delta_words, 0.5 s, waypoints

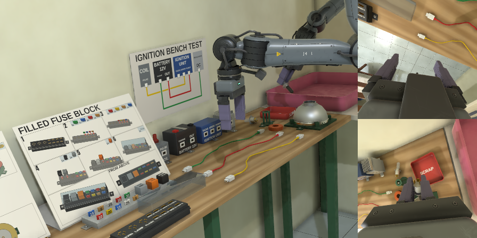R 406 386 1923, -44 87 22, 71 20 67, 20. L 120 351 1259, 0 100 0, 49 0 87, 94. Base. Camera 547, -3 25 97, 99 11 0

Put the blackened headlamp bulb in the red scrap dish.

R left 30 down 68 away 54 tipnear 10 cw 14 tipright 19 close 20 L near 1 B500500500
